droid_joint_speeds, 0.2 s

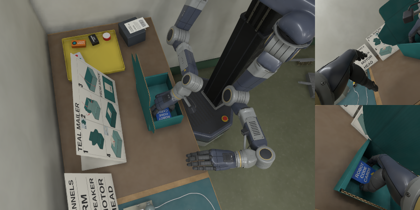R joints -21 33 -43 75 -14 -92 76, 464 80 31, 0 0 -100, 96 -29 0, 65, tips 15 7 124, 24 87 125, 6 87 125, -10 43 56, -22 42 51. L joints 15 22 47 87 62 -97 -80, 486 357 139, 55 -34 -76, -66 39 -65, 96, tips 15 12 123, 21 -106 124, 4 -106 125, -13 -107 122, -28 -104 102. Torso joints 594. Base. Camera 781 410 1058, -28 -33 -90, -84 54 6

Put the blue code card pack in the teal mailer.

[-0.01, -0.04, -0.01, -0.11, -0.03, 0.13, 0.06, 0.46, -0.008, -0.075, 0.004, 0.001, 0.041, 0.005, 0.001, 0.036, 0.005, 0.000, 0.000, 0.000, 0.000, 0.000, 0.000, 0.00, 0.00, 0.00, 0.00, 0.00, 0.00, 0.00, 0.00, 0.000, 0.000, 0.000, 0.000, 0.000, 0.000, 0.000, 0.000, 0.000, 0.000, 0.000, 0.000, 0.000, 0.000, 0.000, 0.000, 0.000, 0.000, 0.00]
